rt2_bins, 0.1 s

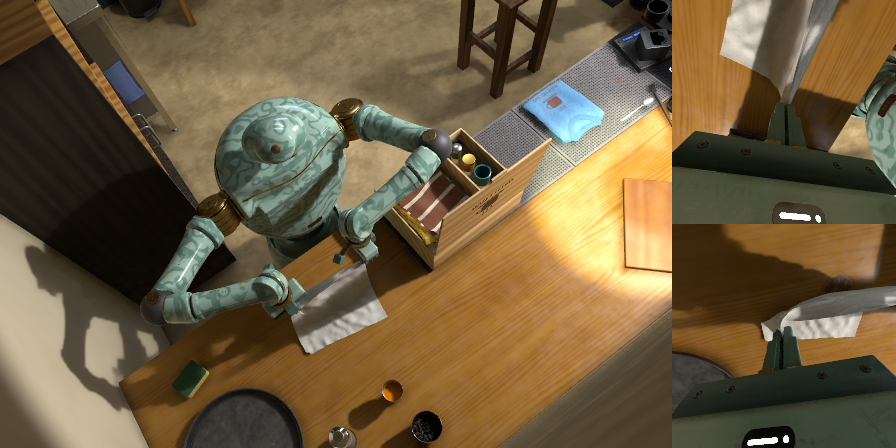R 418 -226 144, 4 11 -99, 0 99 11, 2. L 420 14 135, 4 -7 -100, -100 0 -4, 2. Base. Camera 1007 -249 1650, -43 16 -89, 60 79 -15

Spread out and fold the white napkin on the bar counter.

0 125 128 126 128 130 123 255 128 127 127 129 128 124 255 128 128 128
